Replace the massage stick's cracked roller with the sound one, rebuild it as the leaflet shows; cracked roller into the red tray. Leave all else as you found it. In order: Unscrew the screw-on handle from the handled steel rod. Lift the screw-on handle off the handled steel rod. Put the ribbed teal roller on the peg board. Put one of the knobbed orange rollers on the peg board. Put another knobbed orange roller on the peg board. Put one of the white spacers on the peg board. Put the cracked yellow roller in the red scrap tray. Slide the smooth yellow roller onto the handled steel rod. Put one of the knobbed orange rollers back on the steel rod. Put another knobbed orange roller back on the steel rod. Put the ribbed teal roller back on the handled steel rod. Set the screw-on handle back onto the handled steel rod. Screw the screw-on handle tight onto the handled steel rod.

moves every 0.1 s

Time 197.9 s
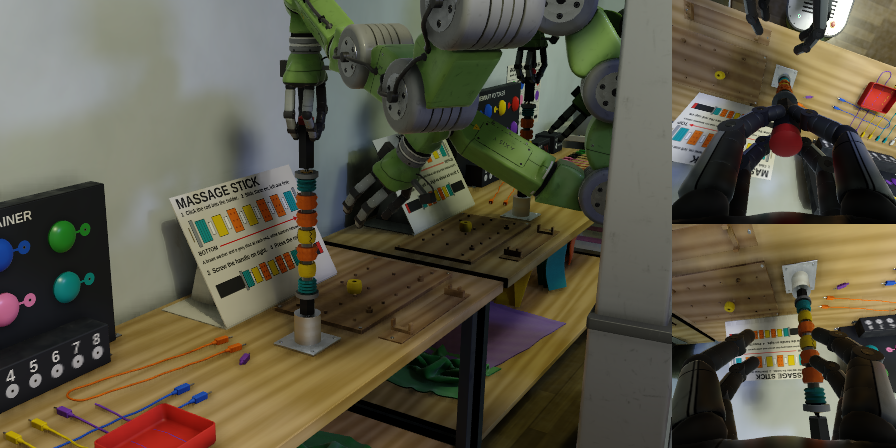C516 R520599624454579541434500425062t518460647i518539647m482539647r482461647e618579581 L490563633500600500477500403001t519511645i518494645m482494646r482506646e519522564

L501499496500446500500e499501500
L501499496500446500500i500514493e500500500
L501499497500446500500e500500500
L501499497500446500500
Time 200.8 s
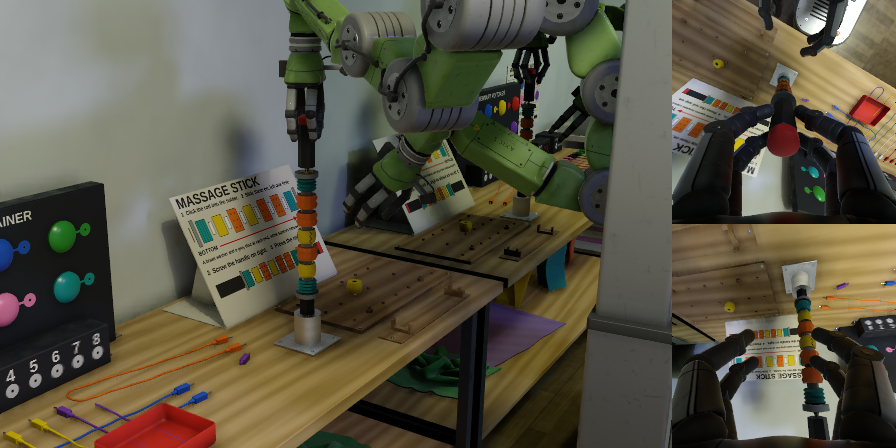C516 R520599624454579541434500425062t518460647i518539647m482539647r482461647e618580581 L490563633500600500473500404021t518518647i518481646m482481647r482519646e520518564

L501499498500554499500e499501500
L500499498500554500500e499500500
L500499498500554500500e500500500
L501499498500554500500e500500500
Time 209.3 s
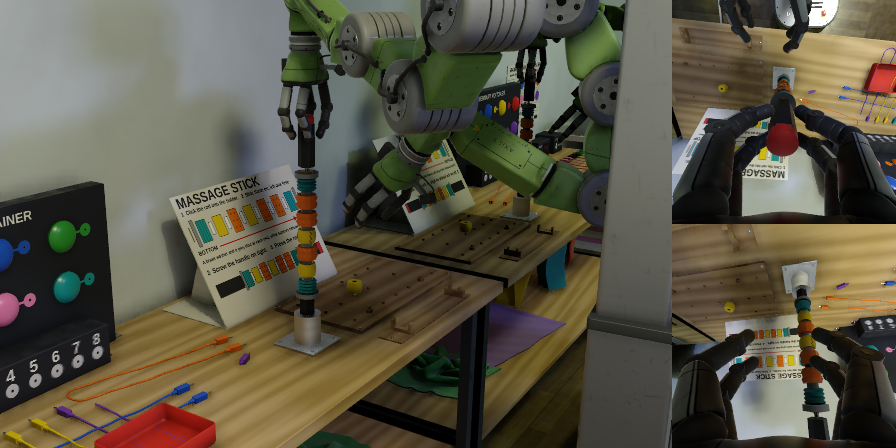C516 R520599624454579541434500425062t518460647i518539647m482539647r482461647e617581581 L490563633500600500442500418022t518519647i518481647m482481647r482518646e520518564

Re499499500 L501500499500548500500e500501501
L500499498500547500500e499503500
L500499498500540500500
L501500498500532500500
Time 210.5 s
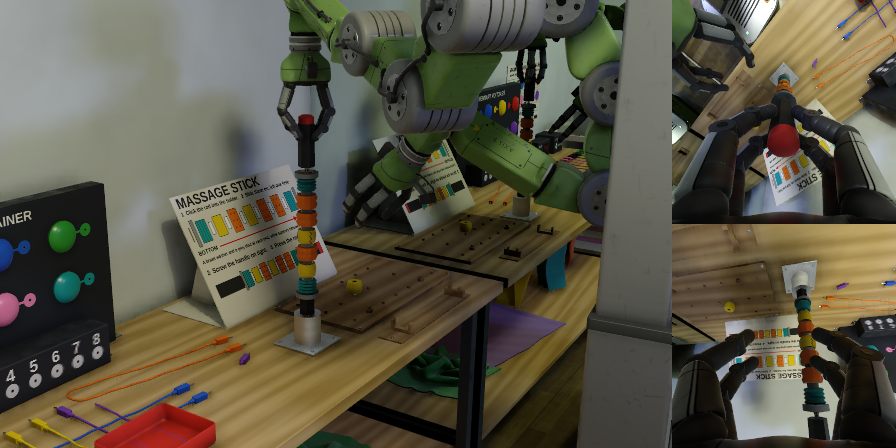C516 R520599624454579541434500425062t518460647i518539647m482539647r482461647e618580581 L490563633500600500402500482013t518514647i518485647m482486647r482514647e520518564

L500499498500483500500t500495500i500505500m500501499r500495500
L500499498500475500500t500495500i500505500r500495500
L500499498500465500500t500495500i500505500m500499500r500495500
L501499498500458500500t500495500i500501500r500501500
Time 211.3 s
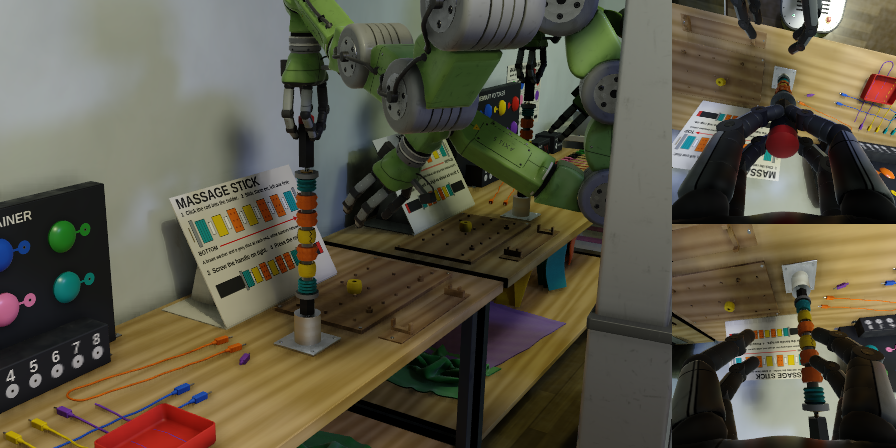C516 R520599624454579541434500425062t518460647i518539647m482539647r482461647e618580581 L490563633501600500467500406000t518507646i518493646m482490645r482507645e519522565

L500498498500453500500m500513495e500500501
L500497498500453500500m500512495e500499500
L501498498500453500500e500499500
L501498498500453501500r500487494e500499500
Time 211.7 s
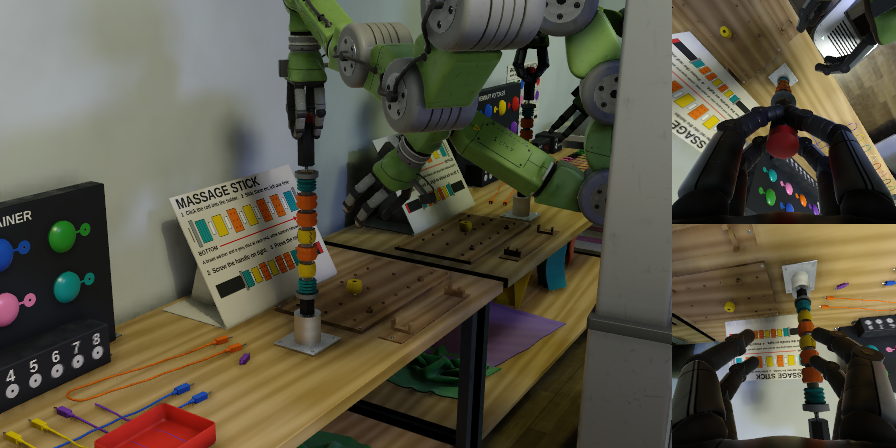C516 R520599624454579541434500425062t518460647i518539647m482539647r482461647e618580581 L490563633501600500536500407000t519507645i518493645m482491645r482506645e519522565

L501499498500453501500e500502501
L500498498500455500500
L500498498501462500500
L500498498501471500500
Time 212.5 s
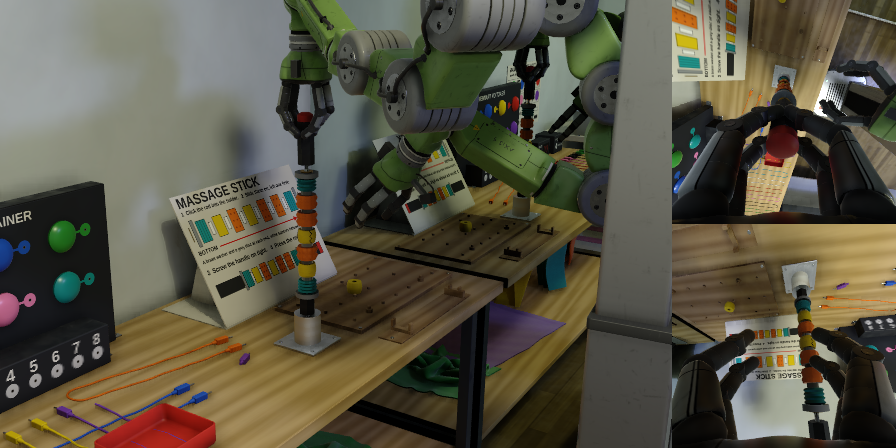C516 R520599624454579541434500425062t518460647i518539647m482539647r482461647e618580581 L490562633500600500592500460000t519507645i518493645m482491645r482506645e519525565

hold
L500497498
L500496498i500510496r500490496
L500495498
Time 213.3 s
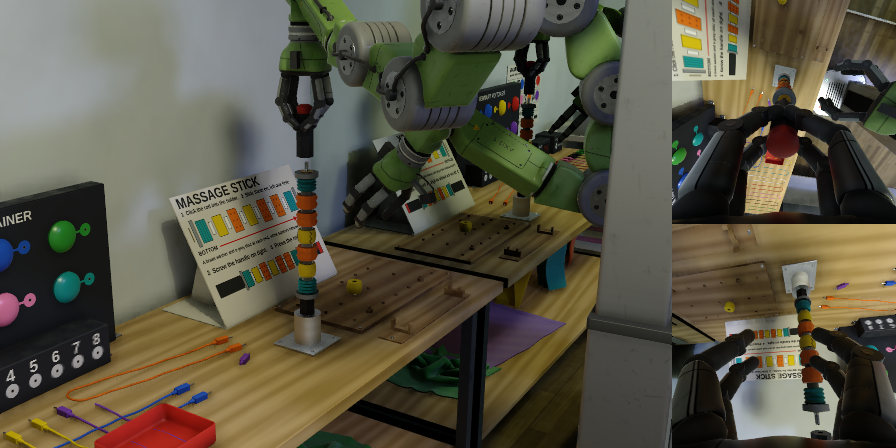C516 R520599624454579541434500425062t518460647i518539647m482539647r482461647e618580581 L490557632500600500592500460000t519507646i518493646m482490645r482506646e519521565

R491485494500499500500 L482494482500495500500
R485475492500498500500 L471498474500492500500
R479467490500498500500 L463499468500490500500i501515493m501513494r501486493
R474465493500498500500 L459500465500489500500
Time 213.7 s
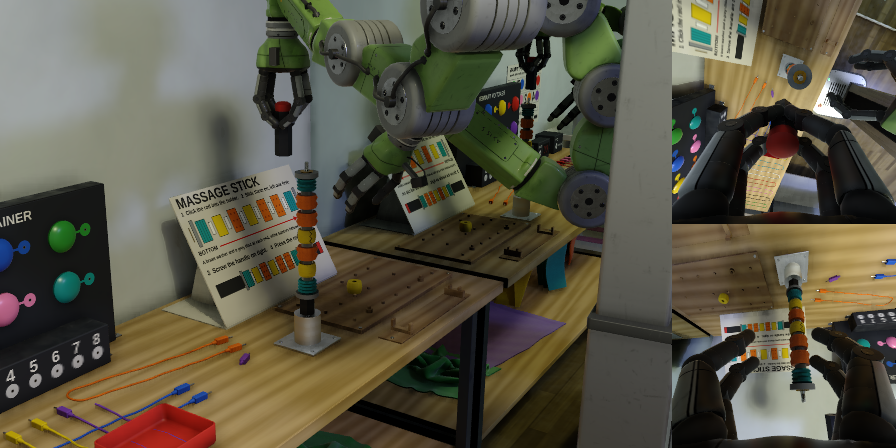C516 R514589622453579540436500423062t518460647i518539647m482539647r482461647e607581584 L478556623500600501596500471000t519506646i518493646m482490645r482506645e513521559

R471469498500498500500 L459500464500489500500
R469479508 L459500464499489500500
R470489515 L460500465499489500500e481495483
R477496515 L460500465500489500500e480497484
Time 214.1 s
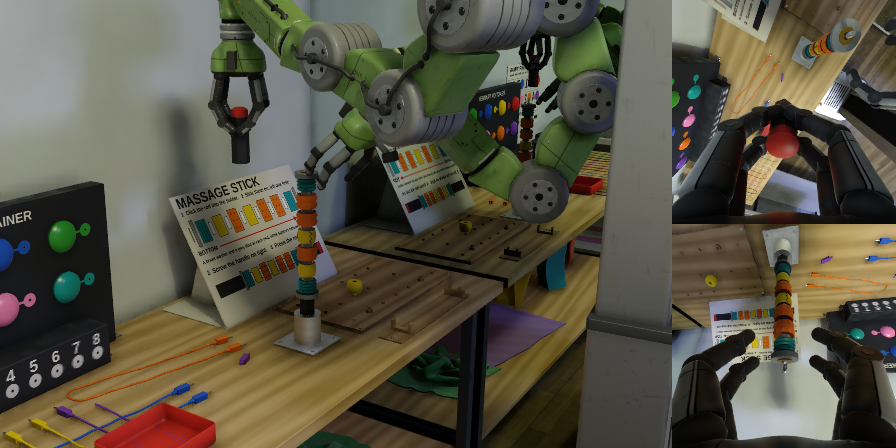C516 R500580624452579539437500422062t518460647i518539647m482539647r482461647e589580588 L460557608501600500599499487000t519506646i518493646m482490645r482506645e505521551

R486499511 L460499466500489501500e479499485
R494500505 L462500466499489501500e478500487
R498498501 L465498469500490501500e479498488
R500499500 L473499475500492500500
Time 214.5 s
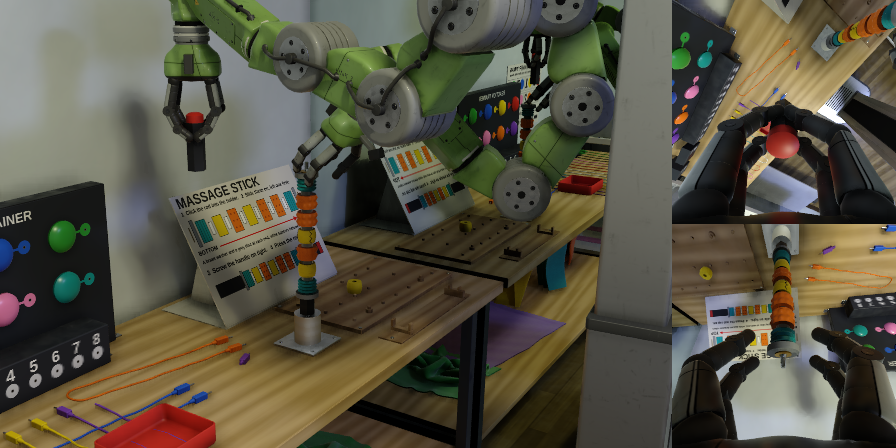C516 R496580628452579539437500422062t518460647i518539647m482539647r482461647e584580589 L443557594500600500600500503000t519506646i518493646m482490645r482506645e497521545

L482499483500495500500
L492499492
L499498498500499501500
L502499499
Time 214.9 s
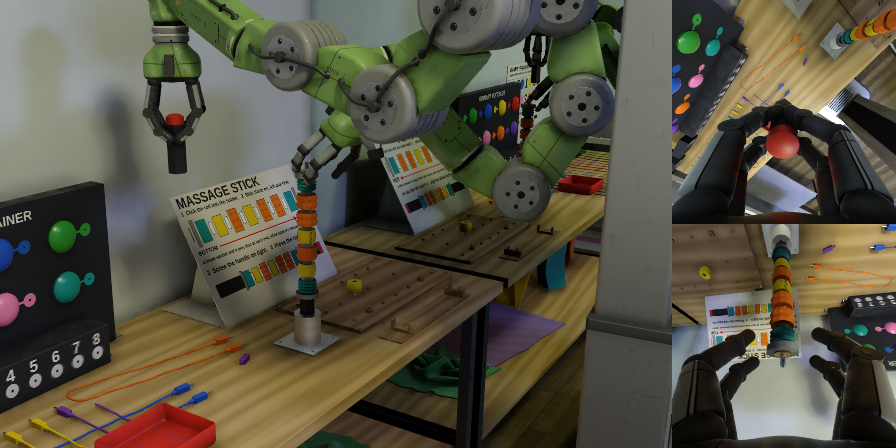C516 R496580628452579539437500422062t518460647i518539647m482539647r482461647e584580589 L437557590501600501600499508000t519506646i518493646m482490645r482506645e494520543

hold
hold
L501499499
R500500500t500503500i500497500m500497500r500503500
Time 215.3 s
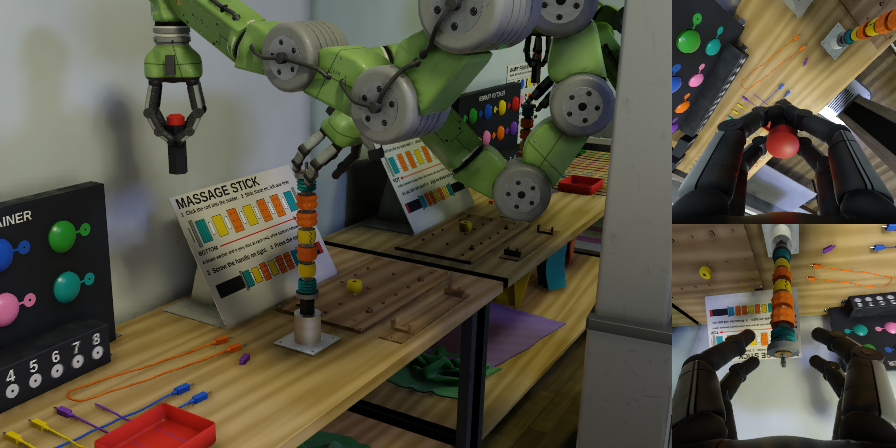C516 R496580628452579539437500422062t518461647i518539647m482539647r482461647e584580589 L438557590500600500600500508000t519506646i518493646m482490645r482506645e494521543

R496502504t500505500i500495500m500495500r500505500
R491504508t500505500i500495500m500495500r500505500
R487506511t500505500i500495500m500495500r500505500
R485507513t500505500i500495500m500495500r500505500
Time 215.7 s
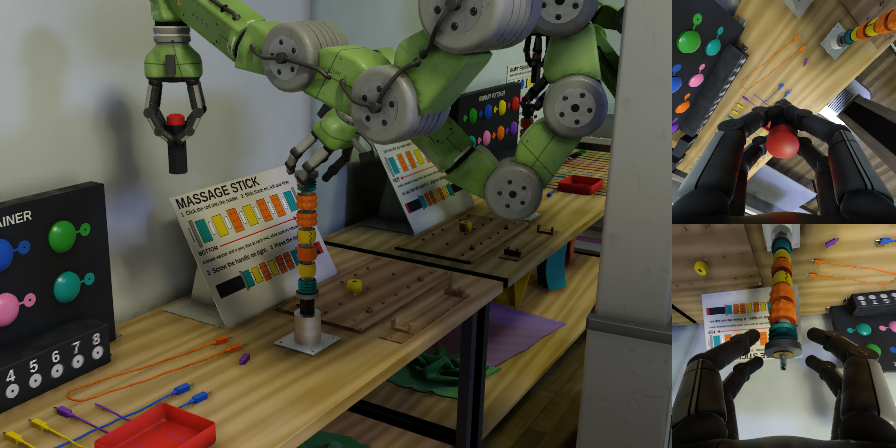C516 R491583632452579539437500422050t518467647i518533647m482533647r482467647e581580590 L438557590500600500600500508000t519506646i518493646m482490645r482506645e494521543

R489505510t500505500i500495500m500495500r500505500
R494503505t500505500i500495500m500495500r500505500
Rt500505500i500494500m500494500r500506500 Lt499491496i501516492m501513494r501486493
Rt500505500i500494500m500494500r500506500
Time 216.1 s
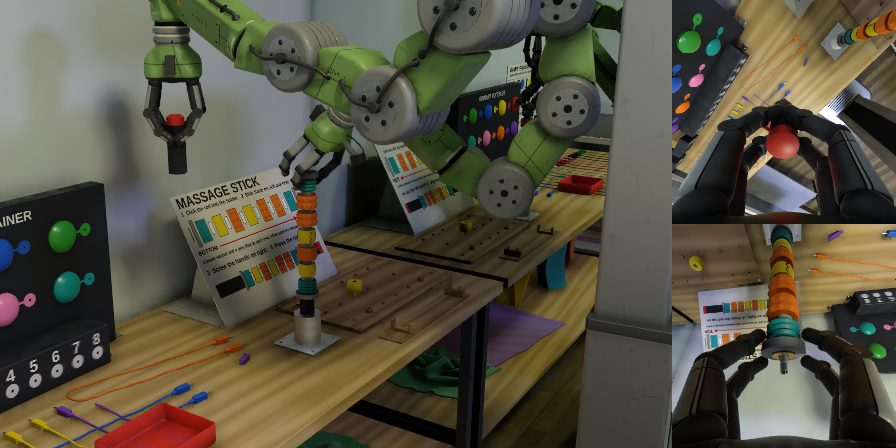C516 R488584634452579539437500422037t518473647i518527647m482527647r482473647e579580592 L437557590500600500600500508000t518506646i518493646m482490645r482506645e494521543

R501499499t500505500i500494500m500494500r500506500 Li501515492m501513494r501486493
Rt500502500i500498500m500494500r500506500 Li501515493m501513495r501486493
Rt500500499i500499500m500494500r500506500 Li501515493m501513495r501486493
Rm500494500r500506500 Li501515493m501513495r501486493
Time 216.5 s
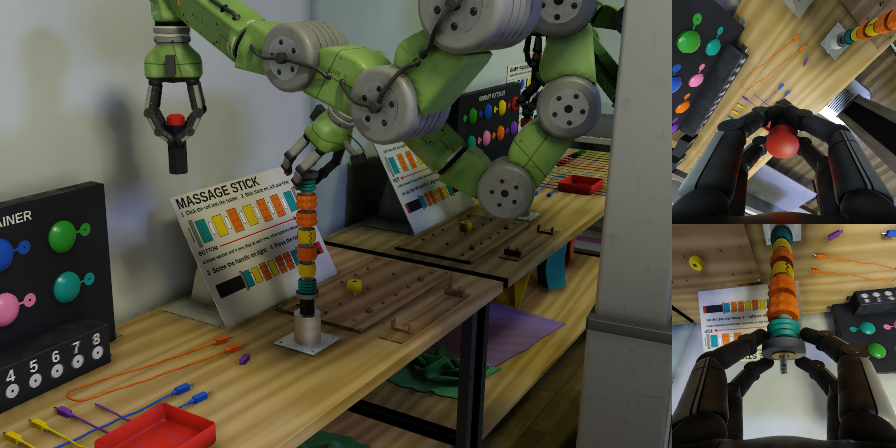C516 R488584634452579539437500422036t518474647i518526647m482520647r482480647e578580592 L438557590500600500600500508000t518506646i518493646m482491646r482506645e494521543

Rm500494500r500506500 Li501515493m501513494r501486493
Rt500499500m500494499r500506499 Li501515493m501513494r501486493
Rm500494500r500506500 Li501515493m501513494r501486493
Rm500495500r500505500 Li501515493m501513494r501486493
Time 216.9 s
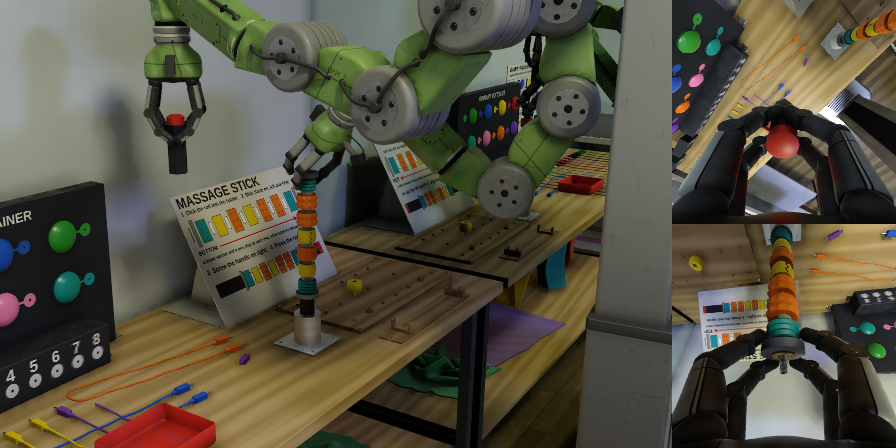C516 R488584634452579539437500422036t518473646i518526647m482514647r482486647e579580591 L437557590500600500600500508000t518506646i518493646m482491646r482506645e494521543

Rm500495500r500505500 Li501516493m501513494r501486493
Rm500495500r500505500 Li501516493m501513494r501486493
Rm500495500r500505500 Li501515492m501513494r501485493
Rm500495500r500505500 Li501515492m501513494r501485493
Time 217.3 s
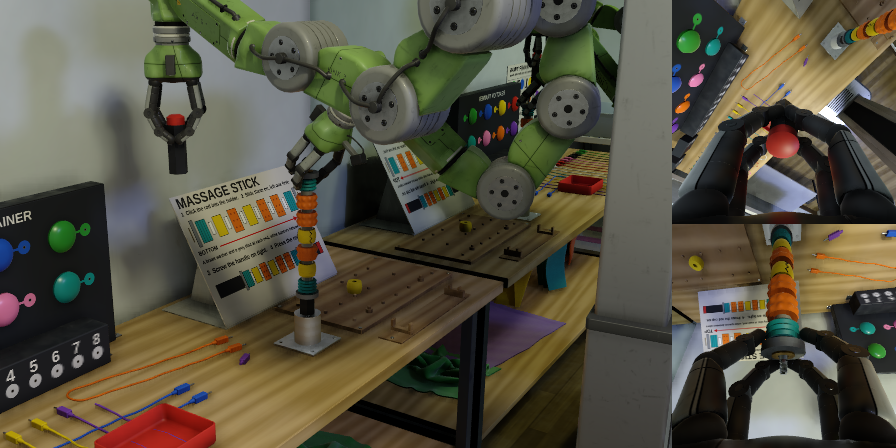C516 R488584634452579539437500422036t518473646i518525647m482508647r482492647e579580591 L437557590500600500600500508000t518507646i518493646m482491646r482506645e494521543

Rt500504500i500492498m500495498r500505498 Li501515492m501513494r501486493
Rt500508498i500487496m500491495r500509495 Li501515493m501513494r501486493
Rt500511497i500484495m500487493r500513493 Li501515493m501513494r501485493
Rt500510497 Li501515493m501513494r501485493
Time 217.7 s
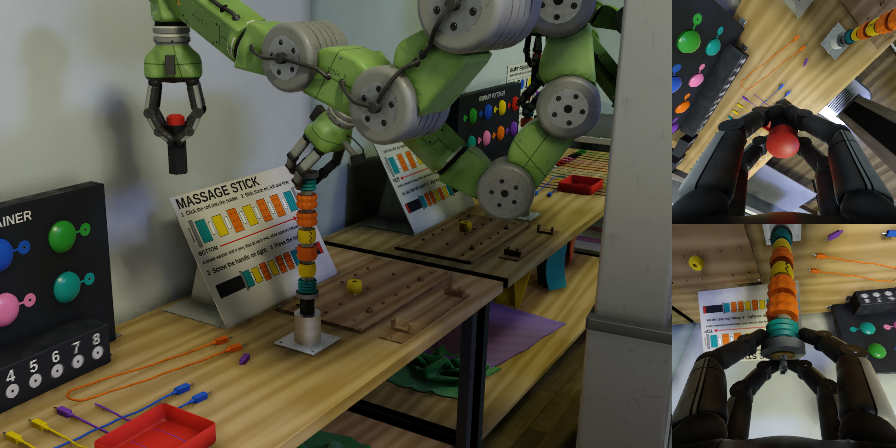C516 R488584634452579539437500422032t518475646i518523647m482506646r482494646e579580591 L437557590500600500600500508000t518507646i518493646m482491646r482506646e494521543

R501498499 Li501515492m501513494r501485492
R502493499 Li501515492m501513494r501486492
R502486499 Li501515492m501513494r501486492
R501475499 Li501515493m501513494r501486493
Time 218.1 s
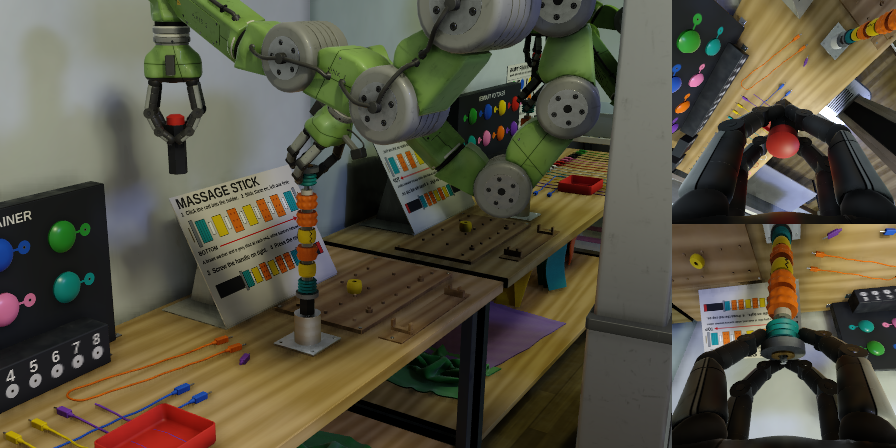C516 R488580634452579539437500422032t518475646i518523647m482506646r482494646e577579592 L437557590500600500600500508000t518507646i518493646m482491646r482506645e494521543

R501465500 Li501515493m501513494r501486493
R501462500 Li501515492m501513494r501486493
R501466503 Li501515492m501513494r501486493
R501478512500502499500 Li501515492m501513494r501486493
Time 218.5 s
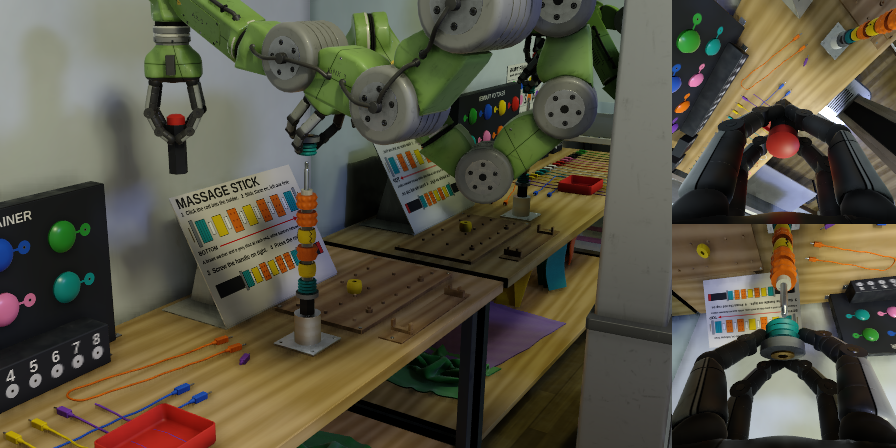C516 R488565636452578539437500423032t518475646i518523647m482506646r482494646e570573594 L438557590500600500600500508000t518507646i518493646m482491646r482506645e494521543

R501489524500505499500 Li501515493m501513494r501486493
R500497536500509499500 Li501515493m501513494r501486493
R500503544499511499500 Li501515493m502513494r501486493
R500515543499510499500 Li501515492m502513494r501486493
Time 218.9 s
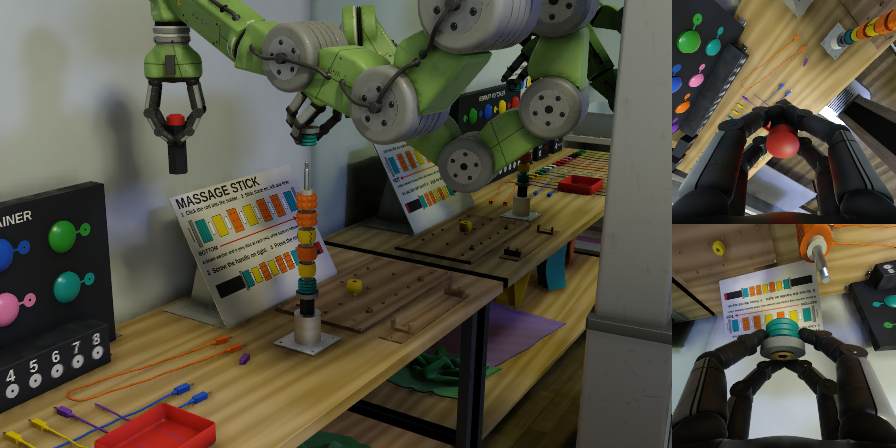C516 R488565650458580543429500430032t518475646i518523647m482506646r482494646e564570600 L437557590500600501600500508000t518507646i518493646m482491646r482506645e494521543

R501527536500509500500 Li502515492m502513494r501486493
R501539525 Li502515492m502513494r502486493
R501548516501502501500 Li502515492m502513494r502486493
R502552509 Li502515493m502513494r502486493
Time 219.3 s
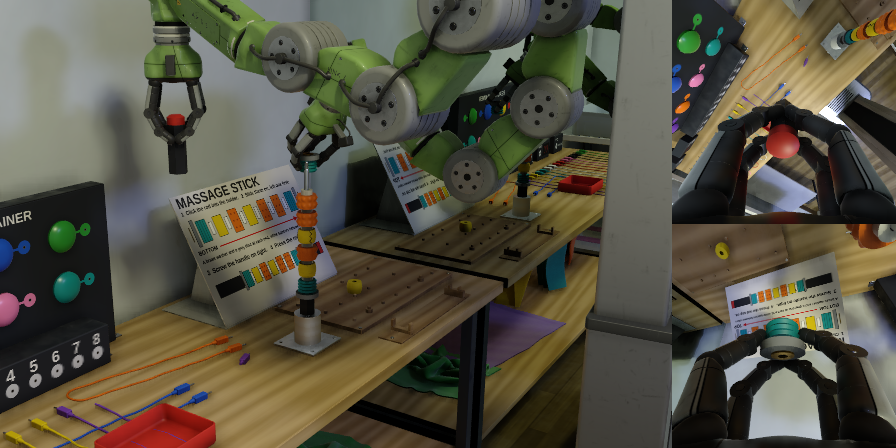C516 R488584663462580546423500436032t518475646i518523647m482506646r482494646e567575602 L437557590500600500600500508000t518507646i518493646m482491646r482506645e494521543

R502553504500501501500 Li502515493m502513494r502486493
R501554502500501500500 Li502515493m502513494r502486493
R500555502 Li502515492m502513494r502486493
R501555502 Li502515492m502513494r502486493
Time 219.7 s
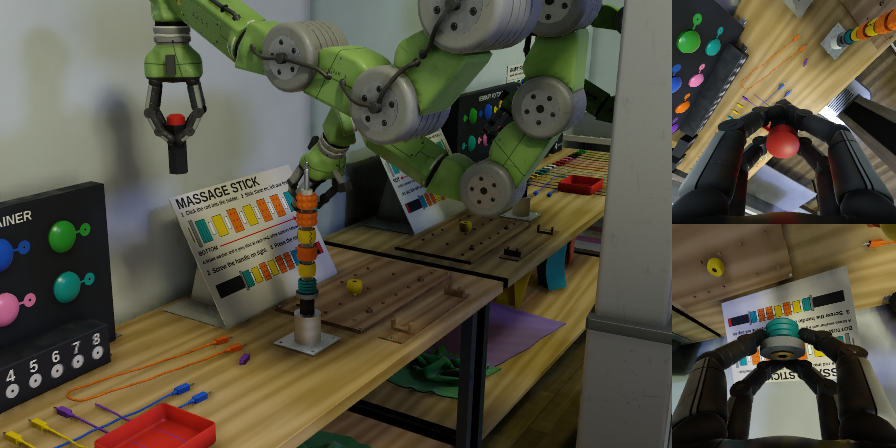C516 R488607665463581547422501437032t518475646i518523647m482506646r482494646e574581599 L438557590500600500600500508000t518507646i518493646m482491646r482506645e494521543

R501555502500501501500 Li502515492m502513494r502486493
R501555502 Li502515492m502513494r502486493
R501554502 Li502515492m502513494r502486493
R501554503501501501500 Li502515493m502513494r502486493
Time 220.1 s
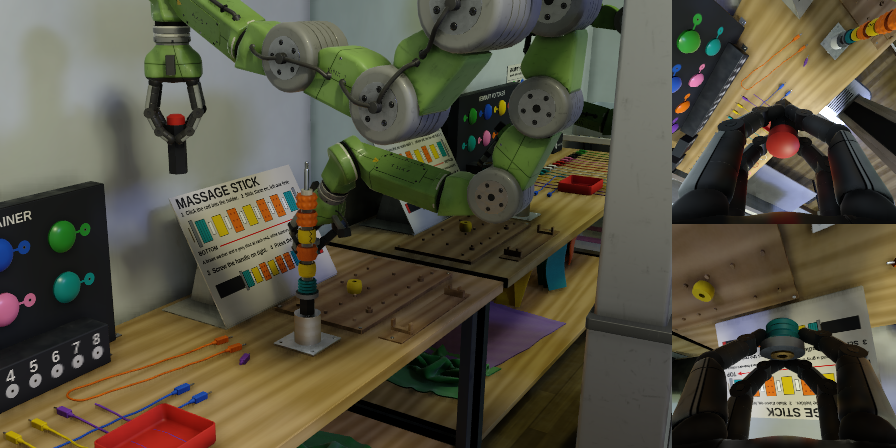C516 R488631667464581547421501438032t518475646i518523647m482506646r482494646e577583597 L438557590500600500600500508000t518507646i518493646m482491646r482506645e494521543

R501553503 Li502515493m502513494r502486493
R502554503501501502500 Li502515493m502513494r502486493
R501551503 Li502515492m502513494r502486493
R501542502501500502500 Li502515492m502513494r502486493
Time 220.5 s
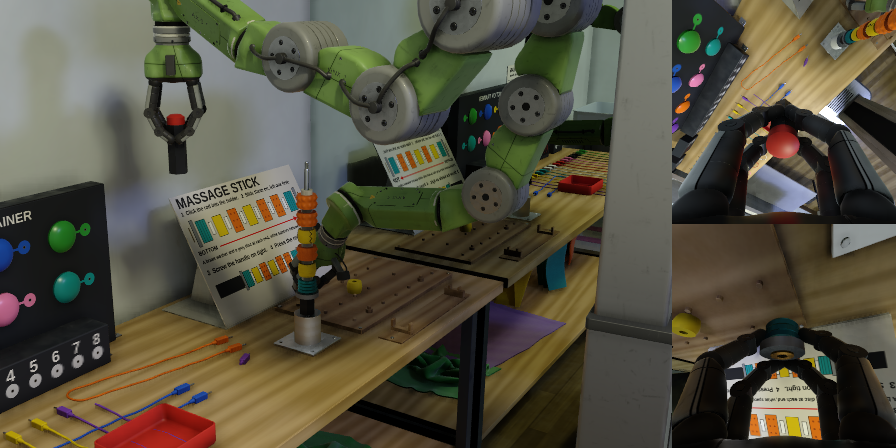C516 R488653670464579549420500440032t518475646i518523647m482506646r482494646e575583599 L437557590500600500600500508000t518507646i518493646m482491646r482506645e494521543

R501532500 Li502515492m502513494r502486493
R501521499501500501500 Li502515492m502513494r502486493
R501511498 Li502515492m502513494r502486493
R501504498 Li502515492m502513494r502486493
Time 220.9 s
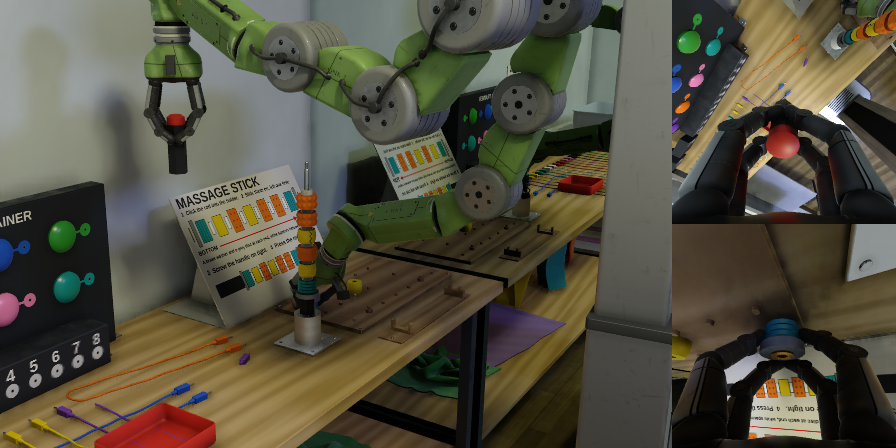C516 R488661670463579550420500440032t518475646i518523647m482506646r482494646e573583600 L437557590500600500600500508000t518507646i518493646m482491646r482506645e494521543

Li502515493m502513494r502486493
Li502515493m502513494r502486493
Li502515493m502513494r502486493
Rt500508498i500489497m500491496r500509496 Li502515492m502513494r502486493
Rt500503500i500496500m500497499r500503499 Li502515492m502513494r502486493
R500500499t500499500i500501500m500501500r500499500 Li502515492m502513494r502486493
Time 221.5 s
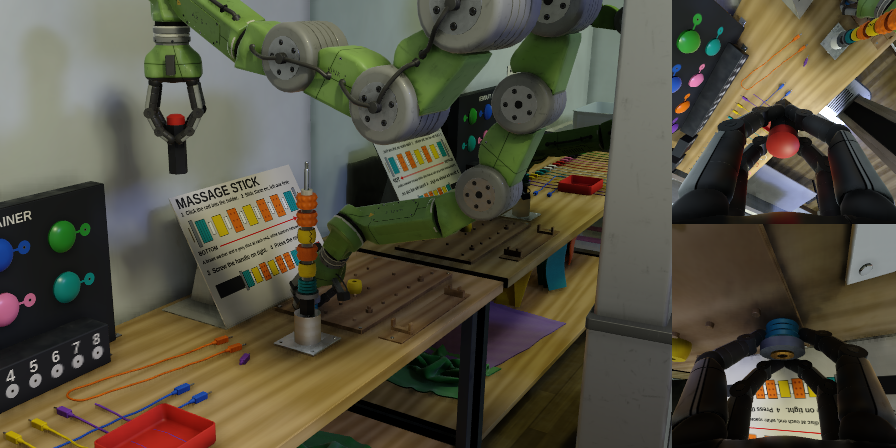C516 R488661670463579549420500440034t518474647i518524647m482506646r482494646e573583600 L437557590500600500600500508000t518507646i518493646m482491646r482506645e494521543

Rt500499500i500501500m500501500r500499500 Li502515492m502513494r502486493
Rt500498500i500502500m500502500r500498500 Li502515492m502513494r502486493
Rt500498500i500502500m500502500r500498500 Li502515493m502513494r502486493
R501499500t500494500i500505500m500507500r500493500 Li502515493m502513494r502486493
Rt500489500i500510500m500518500r500482500 Li502515493m502513494r502486493
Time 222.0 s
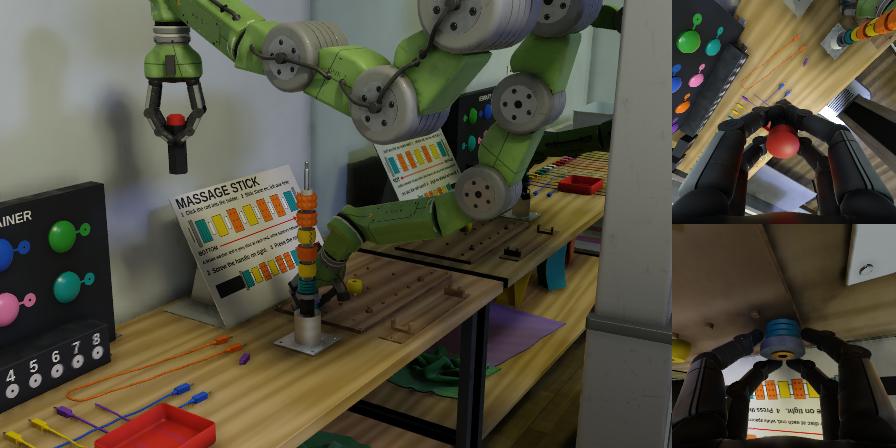C516 R488662670463579549420500440043t518468647i518528647m482512646r482488646e572583600 L438557590500600500600500508000t518507646i518493646m482491646r482506645e494521543

Rt500485499i500515499m500527500r500472500 Li502515492m502513494r502486493
Rt500487500i500514499m500525500r500474500 Lt499491496i502515492m502513494r502486493
Rt500494500i500507500m500517500 Li502515492m502513494r502486493
Rt500499500i500501500 Li502515492m502513494r502486493
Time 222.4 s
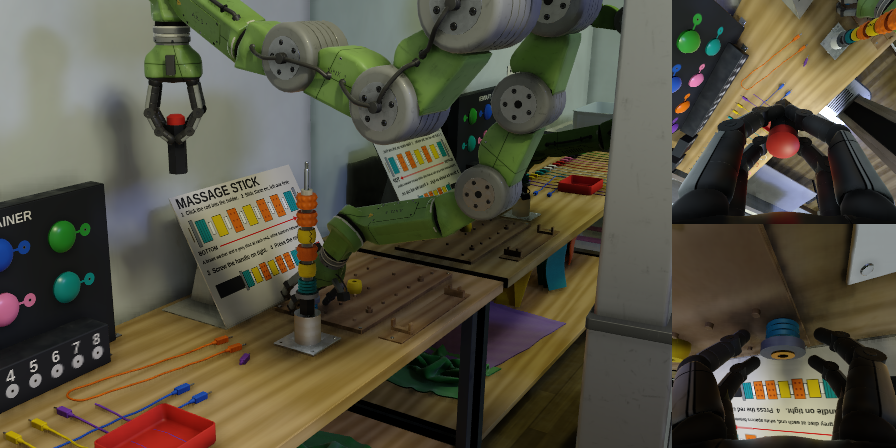C516 R488662670463579549420500440071t518455647i518542647m482539647r482461646e572583600 L438557590500600500600500508000t518507646i518493646m482491646r482506645e494521543

Rt500503500 Li502515493m502513494r502486493
Rt500504500 Li502515493m502513494r502486493
R501497499t500504500 Li502515493m502513494r502486493
R501490498 Li502515492m502513494r502486493
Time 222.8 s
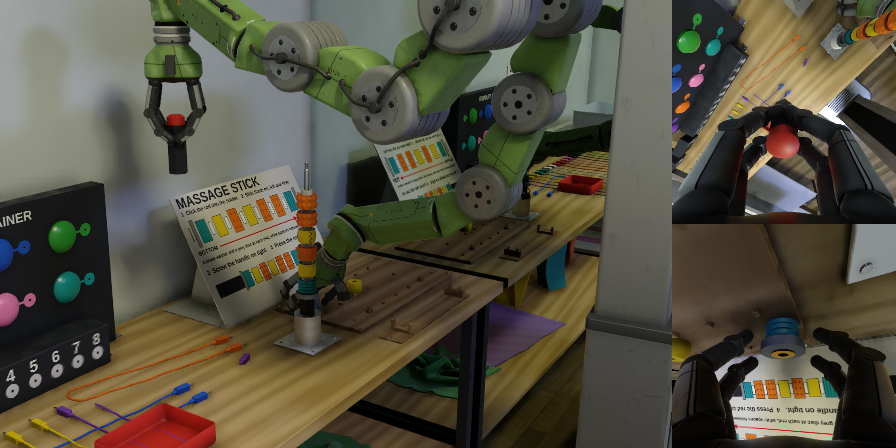C516 R488661670463579549420500440066t518459647i518541647m482540647r482460646e572583600 L437557590500600500600500508000t518507646i518493646m482491646r482506645e494521543

R503481496t500501500 Li502515492m502513494r502486493
R507470492499500499500 Li502515492m502513494r502486493
R512461487 Li502515493m502513494r502486493
R519459480498499498500 Li502515493m502513494r502486493
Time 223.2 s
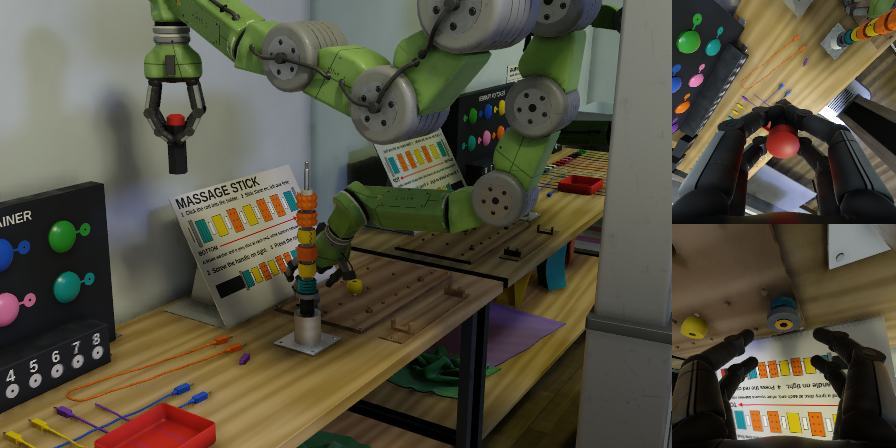C516 R492647666463580548420500440065t518460647i518541647m482540647r482460646e579584596 L437557590500600500600500508000t518507646i518493646m482491646r482506645e494520543

R524462475496498497500 Li502515493m502513494r502486493
R527464473496498497500 Li502515492m502513494r502486493
R527464473496498497500 Li502515492m502513494r502486493
R527464473496498496500 Li502515492m502513494r502486493
